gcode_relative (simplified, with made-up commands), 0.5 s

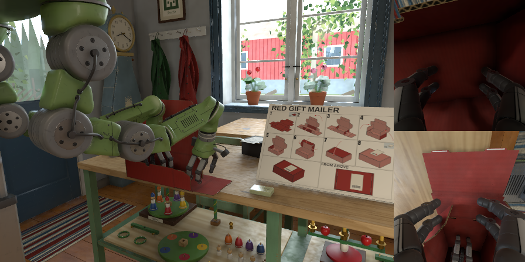R 527 -229 34, 14 25 -96, -99 3 -14, 66, tips 18 -41 143, 18 41 143, -18 40 143, -18 -43 143. L 536 -20 17, 1 -1 -100, 22 97 -1, 82, tips 19 49 146, 18 -50 147, -18 -49 147, -18 50 146. Base. Camera -316 -735 403, 83 51 -21, 52 -86 -3

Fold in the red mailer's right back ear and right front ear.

T1 G91 G1 X3.8 Y70.9 Z-4.9 A-5.1 B-1.1 C-0.9 S65.9
T2 G91 G1 X0.0 Y0.0 Z0.0 A0.0 B0.0 C0.0 S79.3
T2 M100 (index) 0.0 1.5 0.1
T2 M100 (middle) 0.0 1.5 0.0
T2 M100 (ring) 0.0 -1.0 0.8
